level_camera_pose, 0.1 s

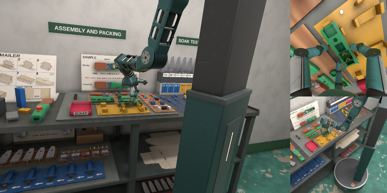R -74 308 998, -1 100 0, -67 0 -74, 68, tips 0 -41 150, 37 21 152, -38 22 153. Base. Camera 357, 2 27 96, 100 -8 0
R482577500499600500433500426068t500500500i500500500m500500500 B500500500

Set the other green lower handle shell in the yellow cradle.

R482574499500600500434500425064i500499500m504498497
